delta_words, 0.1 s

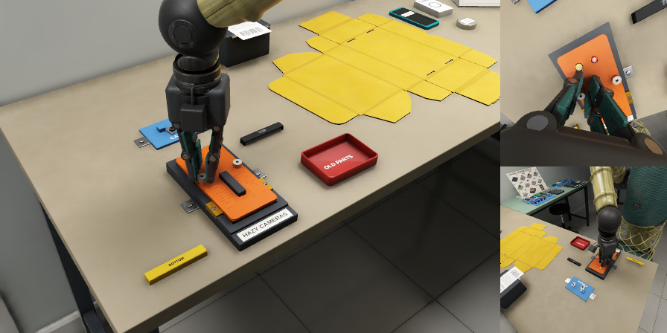R -66 487 588, 0 100 0, 99 -1 -12, 14. Base. Camera 536, 1 64 77, 100 -1 0

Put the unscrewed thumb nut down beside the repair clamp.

R left 3 away 1 ccw 9 close 5 B500500500
